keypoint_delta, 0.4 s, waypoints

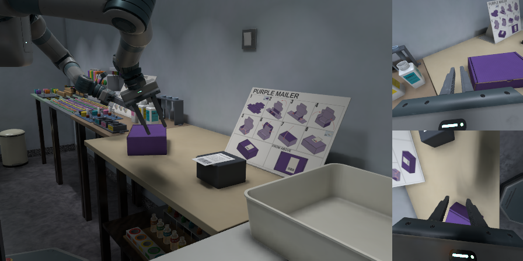R -146 252 1161, 34 92 21, -89 38 -25, 54. L -290 245 1534, 89 46 8, 11 -3 -99, 16. Base. Camera 386, 0 22 98, 100 0 0

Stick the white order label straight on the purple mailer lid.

R550518321540434541574477530 L500500499 B500500500
